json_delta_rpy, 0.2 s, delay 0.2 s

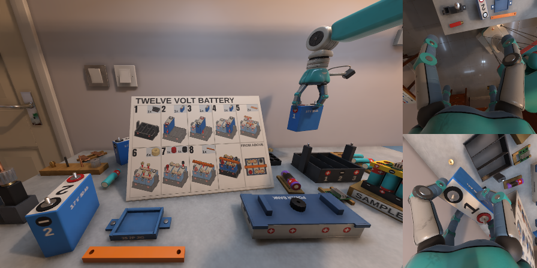R 318 -687 228, 0 -1 -100, 36 93 -1, 103, tips 0 -55 123, 24 0 122, 0 61 123, -25 0 122. L 444 174 507, 0 0 -100, 0 -100 0, 126, tips 0 73 123, 73 0 123, 0 -73 123, -73 0 123. Base. Head -37 17. Camera 151 -57 277, 76 -58 -30, -60 -80 0

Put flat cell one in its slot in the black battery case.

{"right": {"position": {"x": -20.1, "y": 20.1, "z": 0.1}, "rotation": {"roll": 0.2, "pitch": 0.4, "yaw": 18.2}, "grip": 0.70}}
